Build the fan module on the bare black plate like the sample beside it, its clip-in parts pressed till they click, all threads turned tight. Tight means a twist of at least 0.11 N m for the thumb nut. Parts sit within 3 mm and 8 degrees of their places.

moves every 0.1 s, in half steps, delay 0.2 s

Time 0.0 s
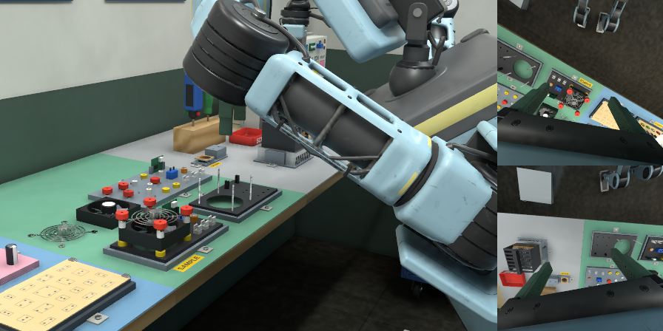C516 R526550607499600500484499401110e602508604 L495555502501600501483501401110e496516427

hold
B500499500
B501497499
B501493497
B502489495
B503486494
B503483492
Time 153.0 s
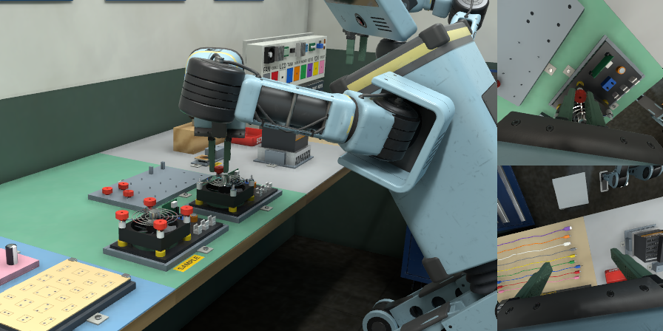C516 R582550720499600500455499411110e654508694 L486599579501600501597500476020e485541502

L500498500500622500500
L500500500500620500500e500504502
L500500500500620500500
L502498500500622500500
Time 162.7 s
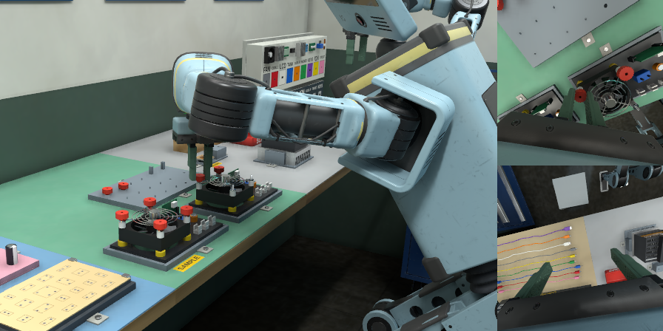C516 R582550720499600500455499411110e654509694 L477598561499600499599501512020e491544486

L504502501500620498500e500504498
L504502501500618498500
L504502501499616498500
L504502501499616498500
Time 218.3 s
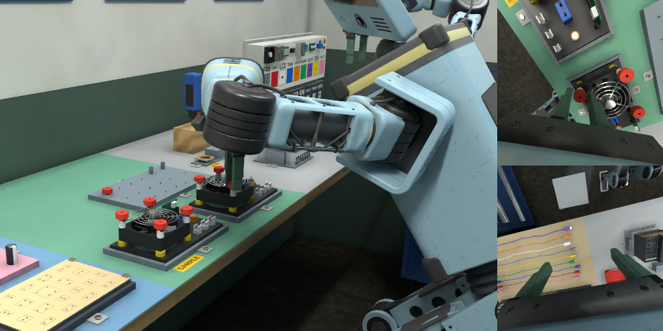C516 R582550720499600500455499411110e654508694 L495599551501600500442500581029e497545475

L500500500500478500500
L500500500500568500500
L500500500500612500500e500502500
L500500500500620500500
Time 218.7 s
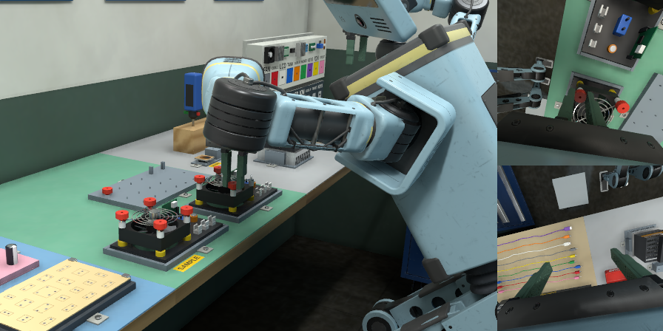C516 R582550720499600500455499411110e654508694 L495599551500600500414500552020e497545475

L500500500500620500500
L500500500500618500500e500502500
L500500500500616500500
L500500500500616500500
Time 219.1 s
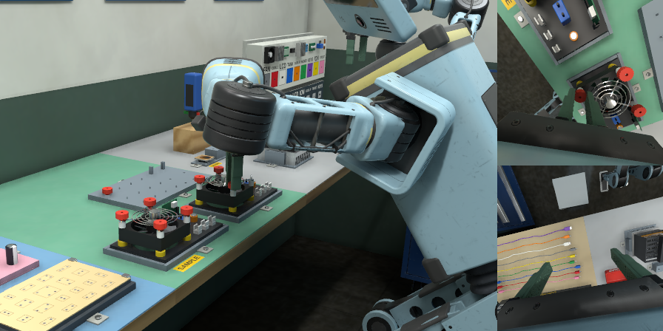C516 R582550720499600500455499411110e654508694 L495599551500600501485500599020e497545474

L500500500500616500500e500502500
L500500500500614500500
L500500500500614500500
L500500500500616500500
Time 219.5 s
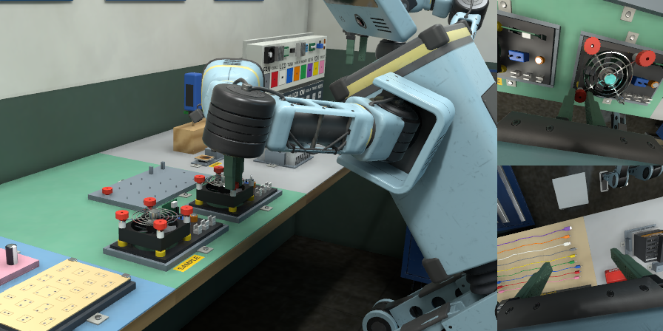C516 R582550720499600500455499411110e654508694 L495599551500600501565499576020e497546474

L500500500500616500500e500500500
L500500500500616500500
L500500500500616500500
L500500500500616500500e500500500
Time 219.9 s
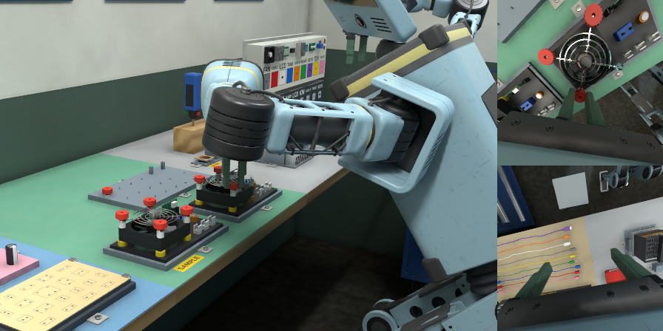C516 R582550720499600500455499411110e654508694 L495599551501600501600499502020e497547474

L500500500500616500500
L500500500500614500500
L500500500500614500500
L500500500500616500500e500500502
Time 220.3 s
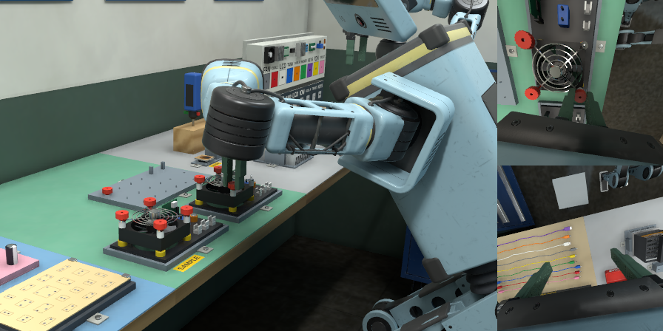C516 R582550720499600500455499411110e654508694 L495599551501600501567500426020e497548475

L500500500500616500500
L500500500500616500500
L500500500500606500500
L502500500500566500500
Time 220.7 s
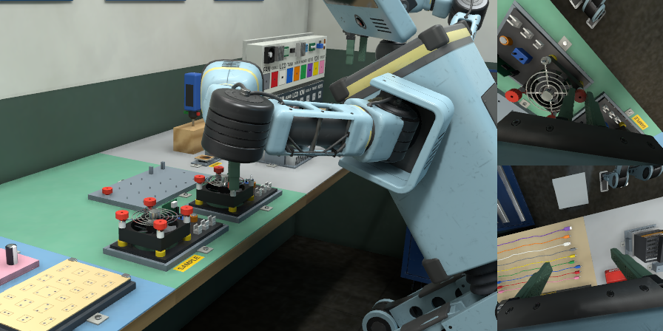C516 R582550720499600500455499411110e654509694 L495599551501600500489500401020e497549475

hold
hold
L500500500500502500511
hold
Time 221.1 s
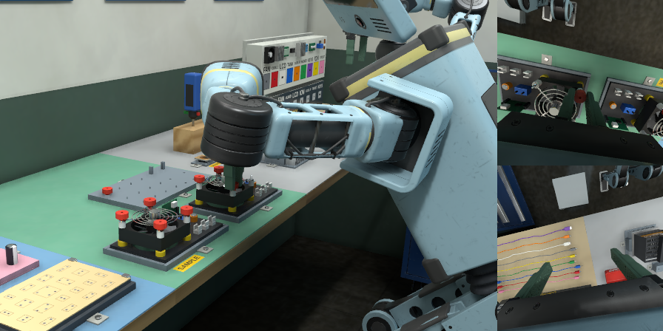C516 R582550720499600500455499411110e654509694 L495599551501600500452500412020e496550475

hold
hold
hold
L498490501e500490500
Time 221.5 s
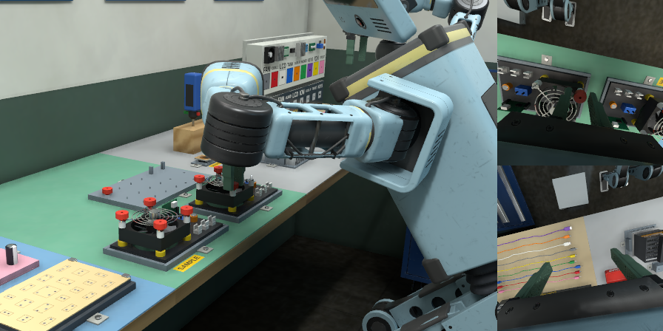C516 R582550720499600500455499411110e654509694 L495599551501600500452500413031e497550475

L495474503500498500500e500486502
L471470509500474500500e495482513
L437478519500438500500
L413486527502410500500
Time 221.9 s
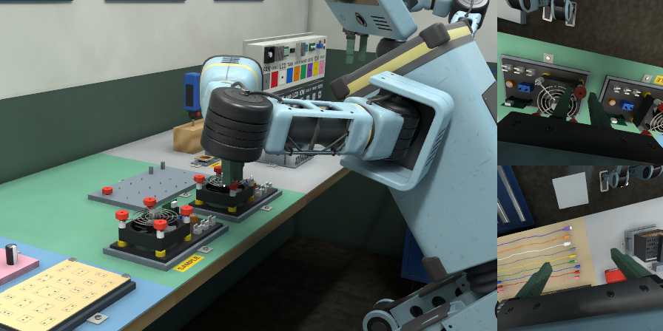C516 R583550720499600500455499411110e654508694 L493595552501600500458500409031e496547476

L406496528500396500500
L407502526500390500500e477492542
L409506526500386502500e479490542
L413508525500386502500e481488543
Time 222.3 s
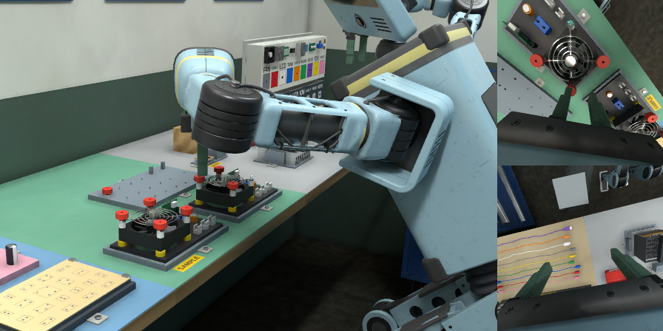C516 R582550720499600500455500411110e654508694 L473593558501600501530500404031e491546484

L415510524500386502500
L415508526501386502500
L415514524501388502500
L415516526500388500500e481498559
